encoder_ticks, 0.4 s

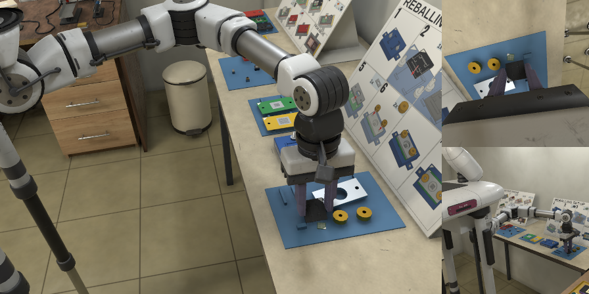R joints -17 93 93 93 84 83 22, 712 -287 31, -2 -8 -100, -99 12 1, 39. Torso joints 622. Base. Camera 459 -745 574, 16 77 -61, 96 -27 -9
1855,3110,3107,3104,3009,2988,2293,39,622,0,0,2048

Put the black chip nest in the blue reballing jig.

1877,3110,3108,3089,3010,2988,2286,31,622,0,0,2048
